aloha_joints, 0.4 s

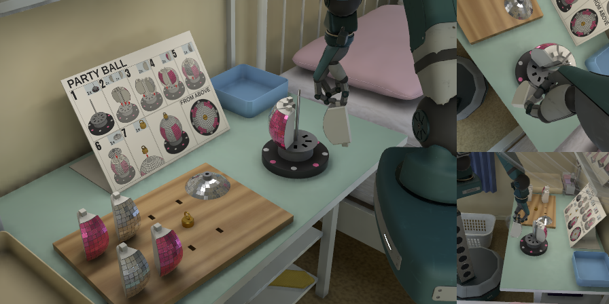R joints 77 33 103 44 -53, 146 -446 212, -55 25 -80, 73 -32 -60, 0, tips 18 51 120, 16 72 108, 6 43 74. Torso joints 691. Base. Camera 351 734 833, 5 -84 -55, -100 -5 -1
[1.340, 0.577, 1.805, 0.763, -0.920, 0.00, 0.018, 0.051, 0.120, 0.016, 0.072, 0.108, 0.006, 0.043, 0.074, 0.691, 0.000, 0.000, 0.000]

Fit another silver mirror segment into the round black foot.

[1.373, 0.771, 1.464, 0.905, -0.240, 0.00, 0.020, 0.060, 0.115, 0.017, 0.068, 0.107, 0.006, 0.044, 0.074, 0.691, 0.000, 0.000, 0.000]
